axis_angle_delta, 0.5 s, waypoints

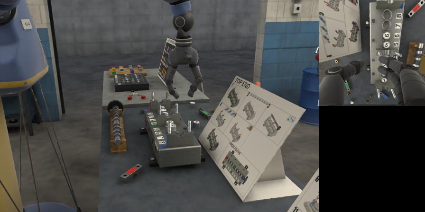R 769 -281 212, 1 0 -100, -100 1 -1, 34, tips 0 -29 177, 15 28 178, -15 28 178. Base. Camera 561 -1335 513, 10 94 -31, 99 -11 -2

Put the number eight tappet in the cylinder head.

position: 7.0 11.3 -3.9; rotation: 0.07 0.00 -1.00 4.5; gripper: 3.4; thumb: 0.0 0.0 0.0; index: 0.0 0.0 0.0; middle: 0.0 0.0 0.0
base: 0.0 0.0 0.0
